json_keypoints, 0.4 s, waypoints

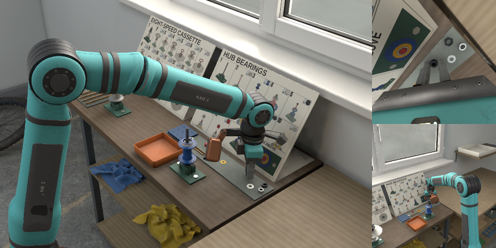R 701 -170 27, 0 0 -100, -56 -83 0, 21. Camera -57 -912 873, 48 69 -54, 82 -58 0
{"arm": {"points": [701.0, -169.4, 146.9, 712.7, -152.8, 26.9, 690.1, -186.5, 26.9]}}

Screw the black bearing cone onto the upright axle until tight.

{"arm": {"points": [699.6, -168.2, 159.3, 705.5, -160.2, 39.3, 694.3, -176.9, 39.3]}}
